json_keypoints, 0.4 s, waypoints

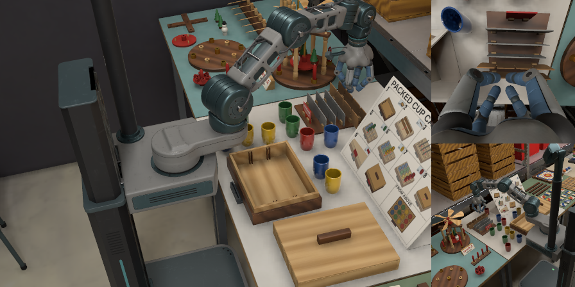R 699 184 138, 0 0 -100, 68 73 -1, 22, tips 0 -21 157, 20 0 157, 0 20 157, -20 0 157. Base. Camera -40 -1197 1142, 14 77 -63, 97 -24 -7
{"arm": {"points": [699.9, 184.3, 257.7, 684.9, 168.5, 137.8, 713.6, 199.1, 137.6], "thumb": [0.0, -20.5, 157.4], "index": [20.4, 0.0, 157.4], "middle": [0.0, 20.4, 157.4], "ring": [-20.4, 0.0, 157.4]}, "base": [0.0, 0.0, 0.000]}

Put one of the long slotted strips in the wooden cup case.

{"arm": {"points": [723.0, 222.6, 204.2, 708.4, 207.7, 84.2, 738.0, 237.6, 84.3], "thumb": [0.0, -20.5, 156.6], "index": [20.1, 0.0, 157.4], "middle": [0.0, 20.1, 157.5], "ring": [-20.1, 0.0, 157.5]}}
